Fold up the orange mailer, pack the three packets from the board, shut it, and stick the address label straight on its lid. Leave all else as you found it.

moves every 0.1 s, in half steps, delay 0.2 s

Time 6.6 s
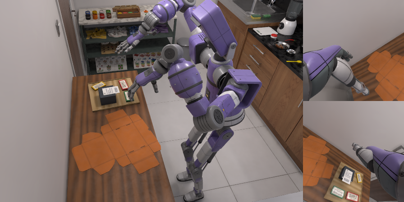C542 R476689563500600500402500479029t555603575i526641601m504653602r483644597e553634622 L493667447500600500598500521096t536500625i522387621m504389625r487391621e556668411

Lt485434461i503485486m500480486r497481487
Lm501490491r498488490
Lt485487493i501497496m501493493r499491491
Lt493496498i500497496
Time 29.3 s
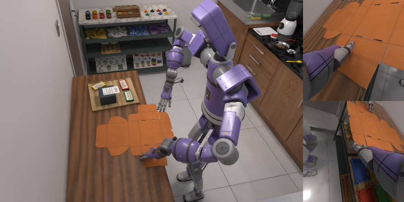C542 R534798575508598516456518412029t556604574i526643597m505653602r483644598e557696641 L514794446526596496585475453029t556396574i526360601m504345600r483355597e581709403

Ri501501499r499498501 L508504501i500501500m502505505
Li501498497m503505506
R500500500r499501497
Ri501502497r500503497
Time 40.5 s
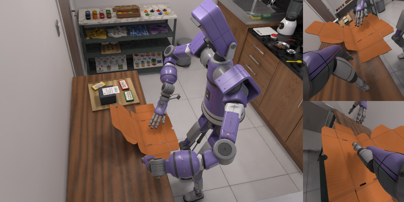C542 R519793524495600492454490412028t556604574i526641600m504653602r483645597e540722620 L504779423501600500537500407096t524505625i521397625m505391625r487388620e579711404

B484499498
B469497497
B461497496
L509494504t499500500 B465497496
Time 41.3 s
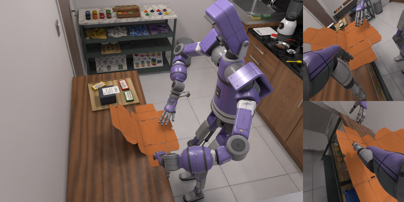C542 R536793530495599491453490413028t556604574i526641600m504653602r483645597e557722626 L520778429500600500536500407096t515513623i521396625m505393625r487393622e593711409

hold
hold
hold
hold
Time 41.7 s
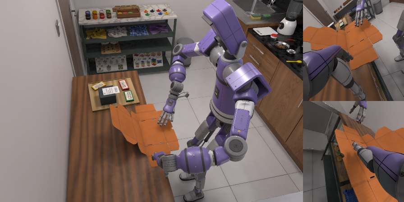C542 R534793530495600492452490413028t556604574i526641600m504653602r482645597e556722626 L518779429501600500536500407096t515512623i521396625m505393625r487393622e593711409

R521506508500498500500 L493492539498502500500
R543510518500496500500 L487482581494502499500
R555512524500496500500 L485478605492504499500
R553512524498496500500 L484478601494504499500
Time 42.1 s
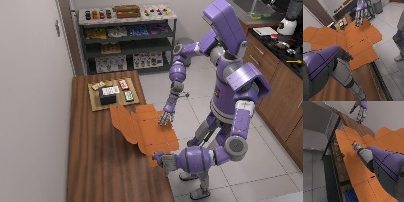C542 R535793530495600492453490412028t556604574i526641600m504653602r482645597e557722626 L517779431501600500535500406096t515512623i521396625m505393625r487393622e593711409

R553514522498496500500 L484482601494504497500
R553512522500496500500 L482486600494502499500e455504522
R553512522500496500500 L480504598496502499500e452510530
R551514522500496500500 L479522594
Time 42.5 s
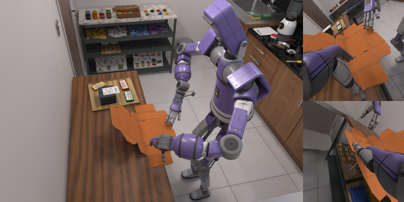C542 R546796535496599491455490411028t556604574i526641600m504653602r482645597e564722631 L514774452502600494533494406096t515512623i521395625m505393625r487393622e587712411

R543526518500496500500 L477538591
R532538514500496500500 L478544589
R517548507 L480546578
R504552501 L484544564
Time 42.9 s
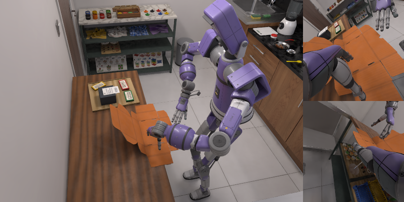C542 R556799539495599491458490410028t556604574i526641600m504653602r482645597e571722634 L510777470503600492532492406096t515512623i521395625m505393625r487393622e577716419

R493544495 L491540539
R482530489 L497532514
R476514485 L500528502
R477504484 L500526500
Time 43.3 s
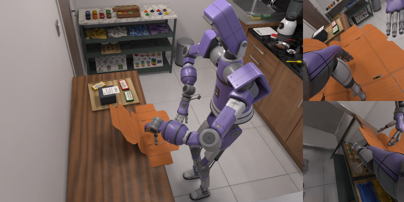C542 R558809540496599490459489409028t556604574i526641600m504653602r482645597e573727632 L506787486503600493532492406096t515512623i521395625m505393625r487393622e571722428

R475500483 L500526500
R476500485 L500524500
R483500491 L502518498m499500500
R493500495r499501499e487498496
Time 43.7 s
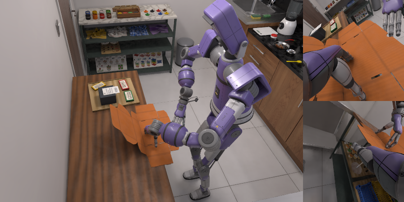C542 R553811537496599490459489409028t556604574i526641600m504653602r482645597e570729629 L506792486502600493532493406096t515512623i521395625m505394625r487393622e571725430

Re490498498 L503514496m499498501
Rr499501498
R498498500r499500499
R500474500500502498500r499501498 Lm499498502
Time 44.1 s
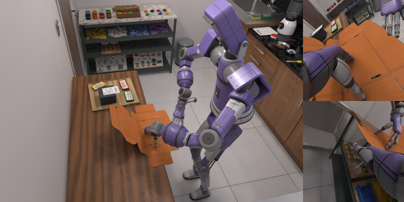C542 R552811536495599491459489409028t556604574i526641600m504653602r483645597e567729627 L505793486501600495532495405096t515512623i521395625m504395624r487393622e572725430

R502446498502502498500r499501499
R497428495504504499500 Lm499498502
R489426492507508497500
R474428487509510496500r499502497
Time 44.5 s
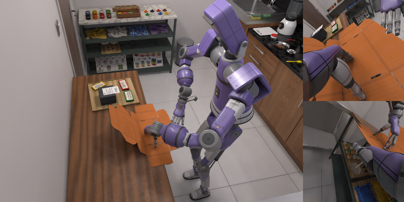C542 R552806536496600491458491410028t556604574i526641600m504653602r483644598e566727629 L505792486501600495532496405096t515512623i521395625m504394625r487393622e572725430

R460434485509510496500 Lm498498501
R447448480507510497500
R439468477505510497500r498505494 Lm499498501
R433486478502510498500r498505494
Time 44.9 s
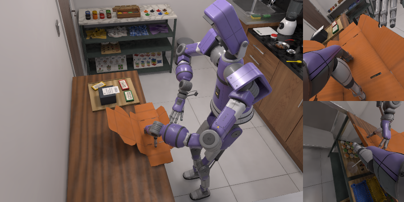C542 R548792534499600498452498412028t556604574i526641600m504653602r483641601e561723629 L505792486500600496532496405096t515512623i521395625m504394625r487393622e572725430

R431504479
R434524482500504502500r497508491e472504473 Lm502500501
R440538485r496508491
R459532492r495506493 Lm503501501
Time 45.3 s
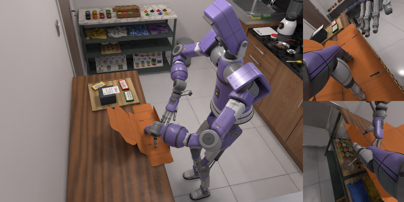C542 R537789530501600500447501415028t556604574i526641600m504653602r484640602e554723624 L505793486500600495533496406096t515512623i521395625m501392625r487393622e572725430

Rr495504495 Lm503502501
R506494511502496498500m500499502r494504495 Lm504503501
R527472521502492498500m499499502 Lm504503501
R549466523502494498500r495501498 Lm505504501
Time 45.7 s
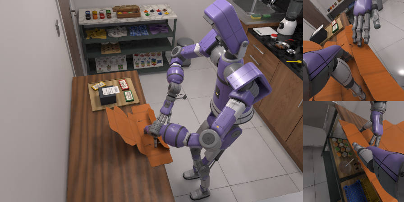C542 R529794528499600499447498415028t556604574i526641600m505654601r485648593e552724620 L505793486500600495533495406096t515512623i521395625m501391625r487393622e572725430

R563476522502498498500r497497503
R566490528505496497500m500500499r498497504 Lm504505502
R560500539507490495500r500496505
R545502555512482492500r503497505 Lm504506502
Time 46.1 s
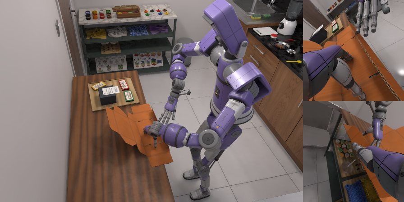C542 R538788532499600499451499413028t556604574i526641600m504653603r479650590e555721626 L505793486500600495533495406096t515512623i521395625m503391624r487393622e572725430

R532500567516476491500 Lm503506502
R515498550511482494500r503498502 Lm503507502
R506498521505492497500
Rr501500500 Lm502507502
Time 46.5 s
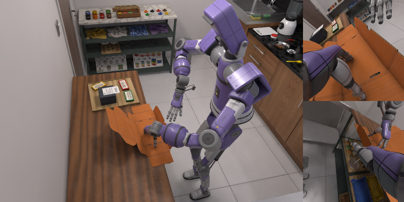C542 R548788543503600507462508408028t556604574i526641600m504653602r481646596e560714633 L505793486500600495533495406096t515512623i521395625m505391625r487393622e572725430

hold
hold
Lm501508502
Rr500499500
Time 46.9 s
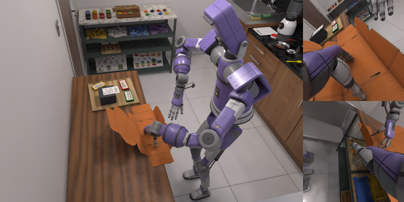C542 R549788546504599509465510407028t556604574i526641600m504653602r482646597e560712634 L505793486500600495533495406096t515512623i521395625m505392625r487393622e572725430

R498502500
hold
hold
Lm501508502
hold
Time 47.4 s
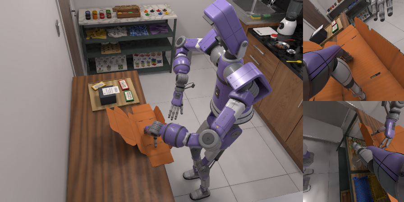C542 R549788546504599509465510407028t556604574i526641600m504653602r482644597e560712634 L505793487500600495532495406096t515512623i521395625m505393625r487393622e571725430

R495500505502496498500 Lm500508502
R478498533508488499500
R461496560513478498500
R453494571513474496500
R451492568513474496500
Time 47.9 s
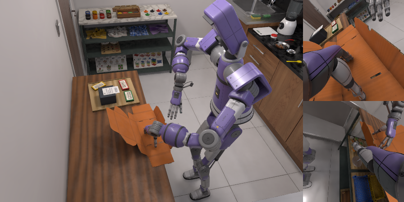C542 R546788551503599514471514405028t556604574i526641600m504653602r482645597e560710635 L505793487500600495532496405096t515512623i521395625m504394625r487393622e571725430

R449492568514474499500
R449494568514474499500
R450494562515474497500
R446492553515474497500e483484495
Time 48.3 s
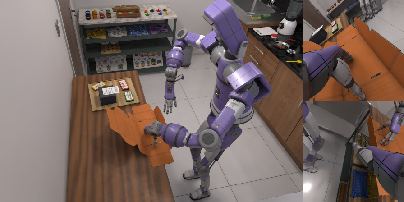C542 R536786565501597523489523403028t556604574i526641600m504653602r482645597e560701638 L505793487500600495532496405096t515512623i521395625m504394625r487393622e571725430

R437490521513480498500 Lm500506502
R428488493510486500500
R423486476510488500500
R425486468510488502500r500499501
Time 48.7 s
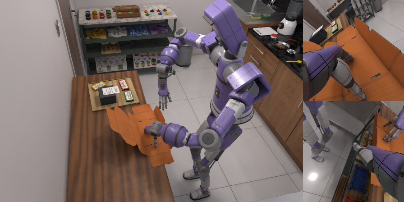C542 R524784574498595532505532405028t556604574i526641600m504653602r482644597e557698637 L505793487500600495532495405096t515512623i521395625m504395625r487393622e571725430

R430484459510486502500r499499502
R434482447508482501500 Lm500505502
R442482439508480501500e441502436
R453486434506482503500r498503497
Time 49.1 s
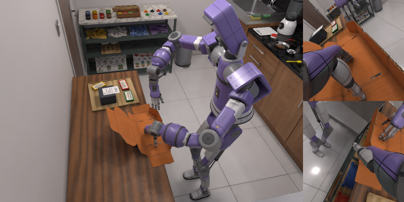C542 R509781567495592538514539409028t556604574i526641600m504653602r484643600e545701628 L505793487500600495532495405096t515512623i521395625m504395625r487393622e571725430

R472496432504490503500
R496506432 Lm500504501
R521512439500500500500i501503496m499502498
R536514450m500501500r500499500
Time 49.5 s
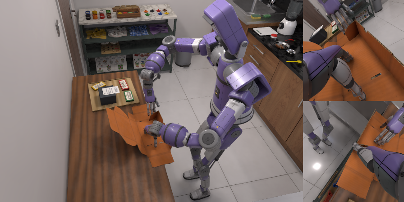C542 R501779554489591541523542412027t556604574i526640602m504652602r482645597e534702615 L505792487500600495532496405096t515512623i521395625m504395626r487393622e571725430

R527510474i501504495 Lm499503501
R507500495
R478480518i501504494
R462456532498502500500i502504494 Lm500503502
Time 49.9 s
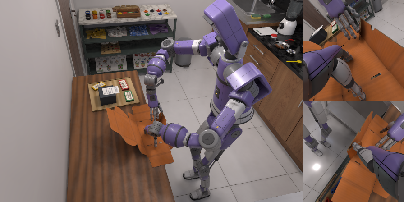C542 R506781545489591541523542412028t556604574i526640601m504654602r482644597e532704609 L505793487501600495532495405096t515512623i521395625m504395625r487393622e571725430

R462432532498504500500i502504493
R466426532498508500500i501504495e504460523 Lm500502502
R457448547498512500500i500503496e508468524
R447484566500514498500i500502498e512486523
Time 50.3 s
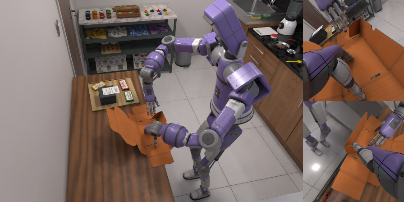C542 R499770551490591540521541411029t556604574i527642598m504654602r482644597e532700612 L505793487501600495532495405096t515512623i521395625m504395625r487393622e571725430

R441502577500514498500i500502498e511496518
R437506576500514500500e506498509 Lm500502501
R431510565502512502500i500501498
R424518549502512500500
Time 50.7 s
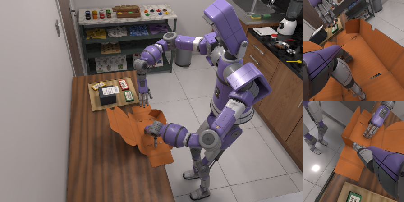C542 R489766564495591540513540409030t556604574i527644596m504654602r482644597e534696617 L505793486500600496532496405096t515512623i521395625m504394626r487393622e572725430

R419532518502508500500
R413538496502506500500i500502498 Lm500501501
R419538487504504501500i500502498
R429534487504504503500i500502497
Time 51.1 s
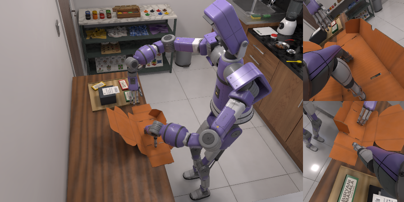C542 R473771572498591541506541409029t556604574i527643598m504654602r482644597e531698612 L505793487500600495532495405096t515512623i521395625m504394625r487393622e572725430

R443528488502504502500i500501498
R469516492
R491506496i500502498
hold
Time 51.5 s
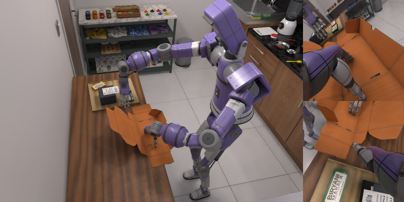C542 R460777570500591542503542409029t556604574i527643598m504654602r482644597e524703591 L505793486500600495532495405096t515512623i521395625m504394625r487393622e572725430

hold
R486524485501502504500i500501499
R477546471 Lm500501501
R491548452
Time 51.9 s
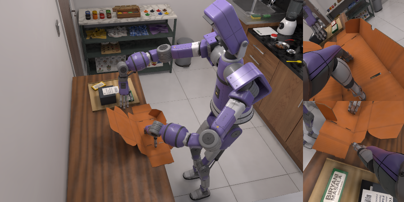C542 R459777570499591542502542409030t556604574i527645596m504654602r482644597e524703589 L505793486500600495532495405096t515512623i521395625m504394625r487393622e572725430

R510528443500500498500
R524512460
R534500482
R541494497500498498500i500499501e510488589
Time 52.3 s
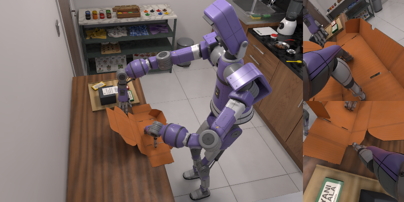C542 R458785562498591542501542409030t556604574i527645595m504654602r482644597e523707575 L505793486501600495532496405096t515512623i521395625m504393625r487393622e572725430

R551492499 Lm500502502
R563488499i502499501
R573484501498502500500i502500499
R579486502498504500500i502500500
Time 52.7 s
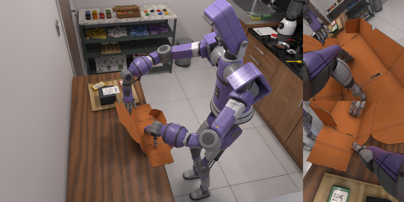C542 R468784560499590543502543410030t556604574i525644597m504654602r482644597e525706591 L505793486501600495532495405096t515512623i521395625m504393625r487393622e572725430

R578488496498506498500i502499500 Lm499502501
R574490483498506498500e518486544
R561496464500504498500
R544502447
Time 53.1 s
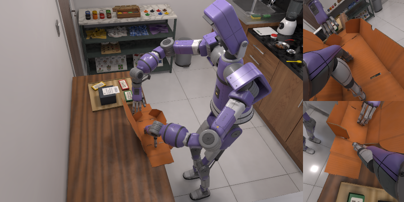C542 R484781559500591542498542409029t556604574i527643598m504654602r482644597e531703608 L505793487500600495532496405096t515512623i521395625m504394625r487393622e572725430

R531506432i499501500m501501498
R517510430m501501498
R501516429m501501498
R484522432
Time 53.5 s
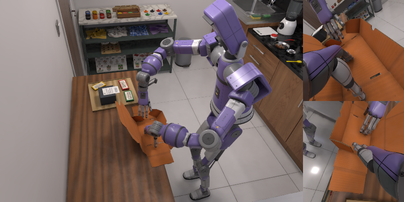C542 R493781548501590543497543410029t556604574i527643597m504653603r482644597e530703608 L505793486501600495532495405096t515512623i521395625m504393625r487393622e572725430

R481518450r500499501
R490508478r501499502 Lm500502501
R509494508m500500501
R533480532e513480549
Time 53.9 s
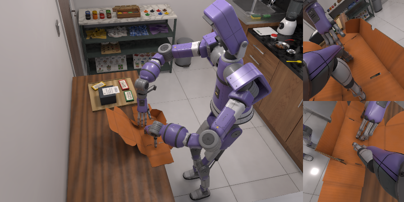C542 R491784536502590543498543410029t556604574i527643597m504654601r482643598e527707596 L505793486501600495532495405096t515512623i521395625m504393625r487393622e572725430

R539454542r500502498e517466562
R532428536e516456558 Lm500503502
R519424538496502499500r499502498
R514442557492504499500m500500499
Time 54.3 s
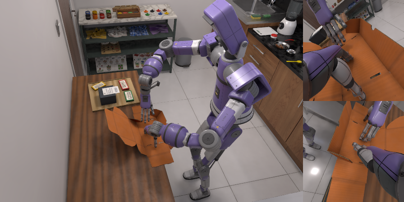C542 R497778542501591542498542409029t556604574i527643597m504654602r483644599e528703604 L505793486501600495532495405096t515512623i521395625m504393625r487393622e572725430

R510472581488506500500
R509500597486506499500m500500499
R509518605484506499500 Lm500503501
R509524605482508501500m500500501
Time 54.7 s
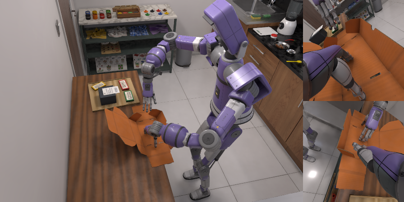C542 R500768556501593536495536407029t556604574i527643597m504653602r482645597e535697618 L505793486500600495532496405096t515512623i521395625m504393625r487393622e572725430

R514536602482508501500
R520552599481510503500
R526562590483510503500
R528568591483510503500m500500499
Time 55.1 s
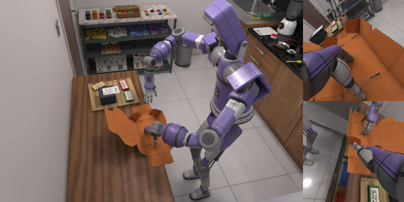C542 R503774577503597523490523403029t556604574i527643597m504654602r482645597e551696634 L505793486500600495532495405096t515512623i521395625m504393625r487393622e572725430

R529568589481508503500
R527566588481508503500m500500499
R520550567487508504500
R509524530 Lm500504502
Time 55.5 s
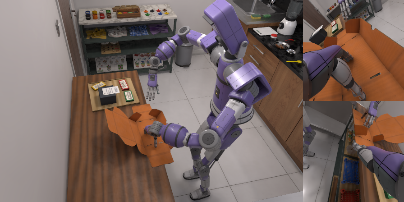C542 R509788595502600509482510402029t556604574i527643597m504653602r482645597e563696641 L505793486500600495532495405096t515512623i521395625m504393625r487393622e572725430

hold
hold
hold
hold
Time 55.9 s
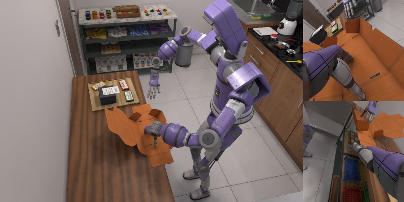C542 R511793601501600505479505402029t556604574i527643597m504653601r482645597e566697642 L505793486500600495532495405096t515512623i521395625m504393625r487393622e572725430

hold
R500500498
hold
R500502498
hold
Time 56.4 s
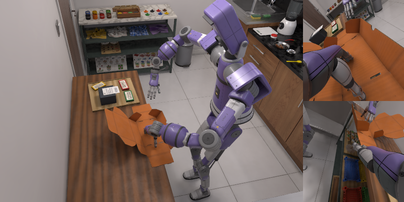C542 R511793601501600505480506402029t556604574i527643597m504653601r482645597e566697642 L505793487500600495532496405096t515512623i521395625m504393625r487393622e572725430

hold
R504528501 Lm500504501
R508554499e484522487
R508554487
R503536474 Lm501504501
R499522463
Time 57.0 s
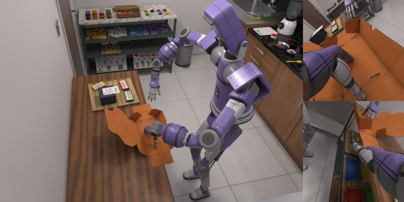C542 R512798601501600505480506402029t556604574i527643597m504653601r482645597e564700641 L505793487500600495532495405096t515512623i521395625m504393625r487393622e572725430

R491508458500500500500
R490500453
R490496455
R488478467r500499500 Lm500504502
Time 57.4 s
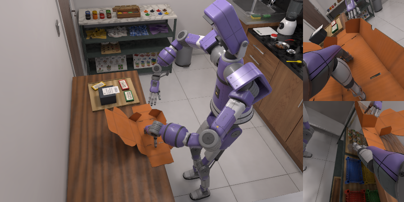C542 R512803594501600505480506402029t556604574i527643597m504653601r482645597e561703638 L505793487501600495532495405096t515512623i521395625m504393625r487393622e572725430

R483458481r501499500
R475444481496496499500r499501498
R468438476494494501500m500499501
R465438469494492501500m499501500r499502498
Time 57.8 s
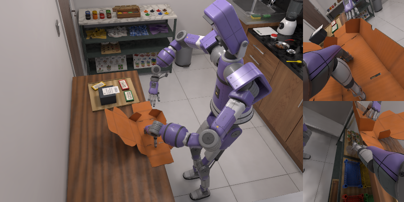C542 R510799587501600506480506402029t556604574i527643597m505653602r484642600e559702637 L505793487501600495532495405096t515512623i521395625m504394625r487393622e572725430

R461436460492490501500r500501499e477486492
R464438451494488501500m498502498e472486487 Lm502503502
R469440446498488500500i499501499
R477442439500490500500m499503496
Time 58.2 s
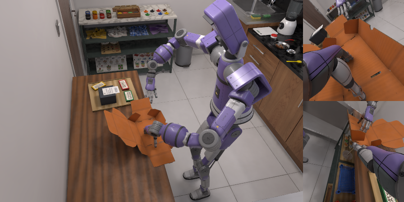C542 R503787581500600501486501401029t556604574i528643598m505653603r482645597e556699637 L505793486500600495532495406096t515512623i521395625m503394625r487393622e571725430

R482448434500490500500i497502498m500502498 Lm503504501
R491456429498494500500i496502498m500502497
R495462430498496500500i495502497m501502497 Lm504505501
R498476453i495502497m501501498
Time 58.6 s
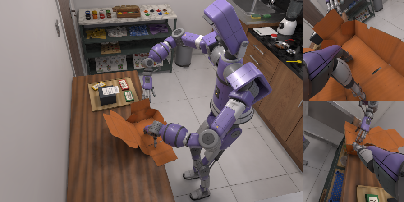C542 R499775569500600501495501400028t556604574i530642598m503653603r483645597e550697633 L505793486500600495533495406096t515512623i521395625m502393625r487393622e571725430

R497490485i495502497
R495502528i495503495m502503495
R495508560498506500500 Lm502503502
R498504577500510500500i499503495m502504494
